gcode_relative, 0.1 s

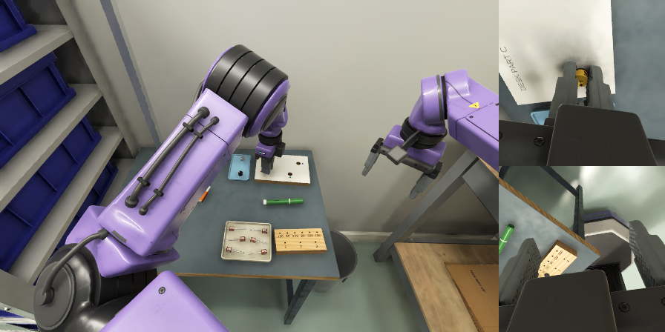R 587 30 196, 0 0 -100, 0 -100 0, 94. L 562 350 38, 0 0 -100, -97 -24 0, 14. Camera 112 52 611, 53 44 -72, 64 -77 0

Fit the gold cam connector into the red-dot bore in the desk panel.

T2 G91 G1 X0.7 Y0.4 Z-1.0 A0.0 B0.0 C0.0 S0.0
